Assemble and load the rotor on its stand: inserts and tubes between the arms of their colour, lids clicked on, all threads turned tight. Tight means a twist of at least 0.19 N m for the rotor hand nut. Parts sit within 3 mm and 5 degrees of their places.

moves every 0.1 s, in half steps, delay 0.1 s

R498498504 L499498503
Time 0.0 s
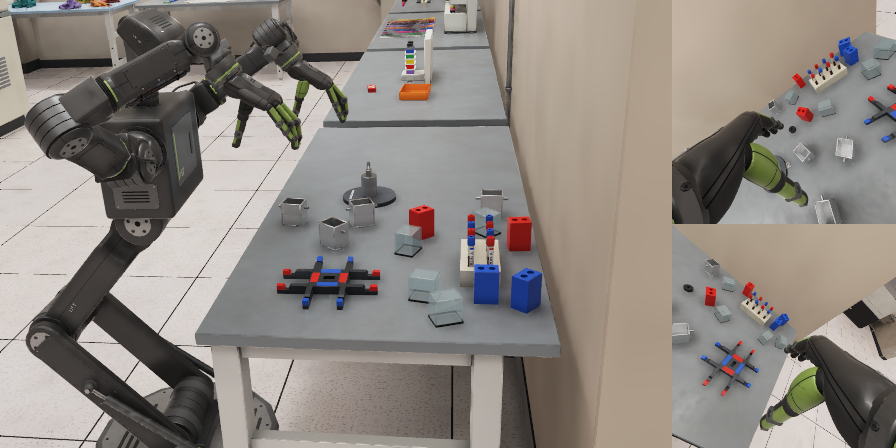C522 R458600607500600501599500490096t515488623i521606624m504606625r487607622l472604602e373579572 L481612693500600500401500510096t515512623i521394624m504394625r487393622l472396602e456579773

R498492504 L498494504
R499480503e500482500 L497480502e500482500
R498464501e499466498 L498462501e500464500
R498450501e500456500 L499452503e499454498
R498448504e501454502 L498450504e499456498
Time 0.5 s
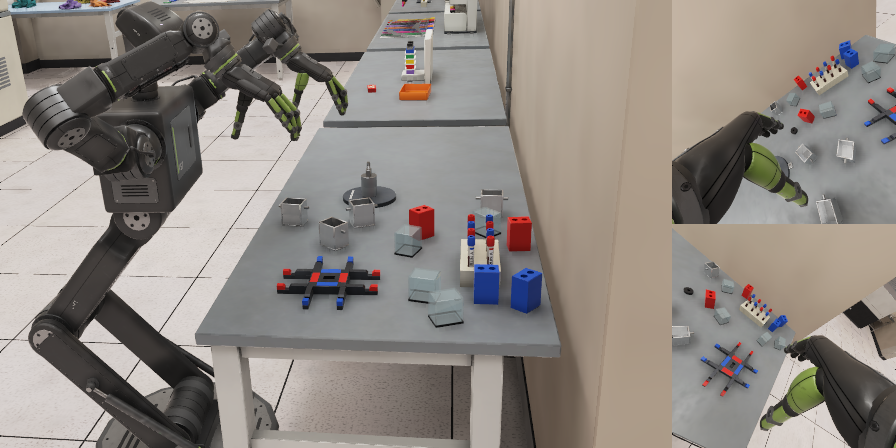C522 R458594607500600501599500490096t515488623i521606624m504606625r487607622l472604602e373575573 L481606693500600500401500510096t515512623i521394624m504394625r487393622l472396602e455575772

R498450504e499454503 L498450504e499456498
R498456504e500460500 L498456501e499458498
R497458502e499462498 L498460501e500460500
R498464501e501464497 L497464502e503462501
R498470501e501468494 L498470504e504466502
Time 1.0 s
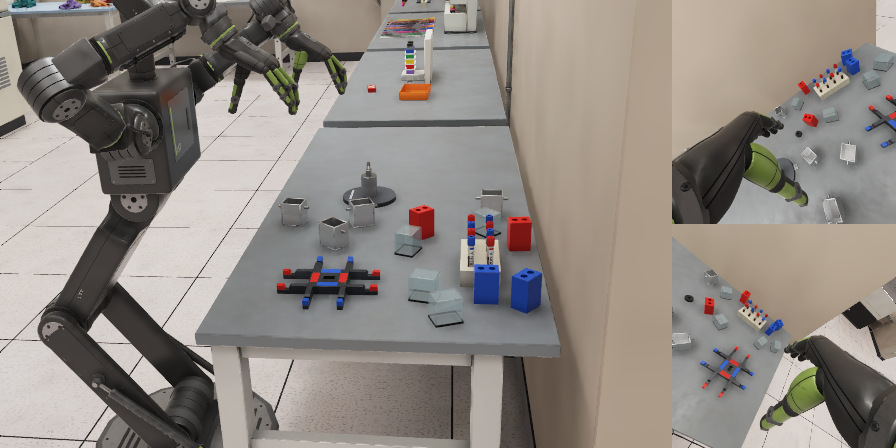C522 R458581607500600501599500490096t515488623i521606624m504606625r487607622l472604602e373563573 L481594693500600500401500510096t515512623i521394624m504394625r487393622l472396602e455563772

R498486504
hold
hold
hold
hold
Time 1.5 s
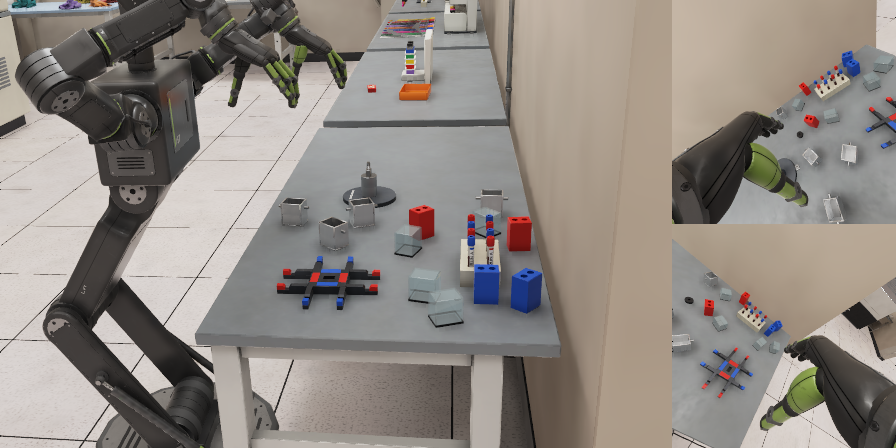C522 R458579607500600501599500490096t515488623i521606624m504606625r487607622l472604602e373559572 L481592694500600500401500510096t515512623i521394624m504394625r487393622l472396602e456559773

hold
B502498507
B506496518
B511493531
B515490542
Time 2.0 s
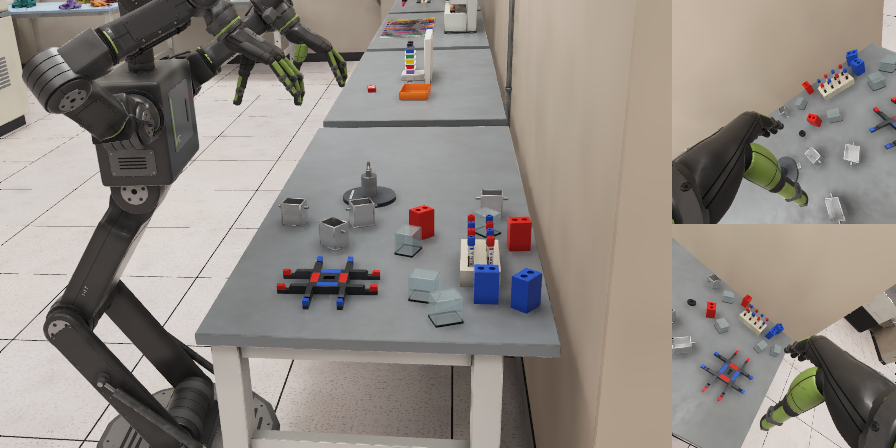C522 R462579609500600501600500493096t515488623i521606624m504606625r487607622l472604602e377559571 L482591696500600500400500507096t515512623i521394624m504394625r487393622l472396602e455558774

B519488553
B522486562
B524485568
B526484572
B527484574
